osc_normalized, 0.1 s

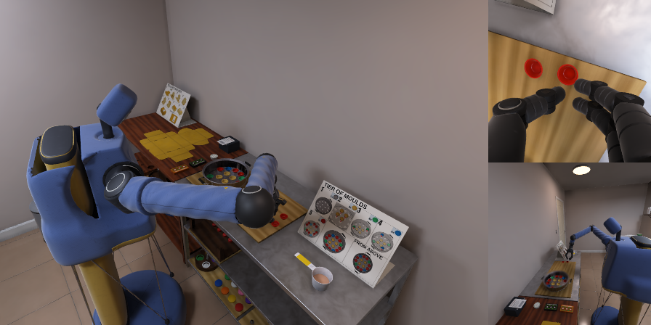R 706 -307 91, 21 11 -97, -88 -42 -24, 11, tips 0 -18 176, 15 16 178, -15 16 178. Base. Camera 60 -1252 1093, 39 76 -52, 90 -44 2

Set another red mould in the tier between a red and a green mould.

[0.002, 0.000, -0.004, 0.000, 0.000, 0.000, 0.86, 0.000, 0.000, 0.000, 0.000, 0.000, 0.000, 0.000, 0.000, 0.000, 0.000, 0.000, 0.000]
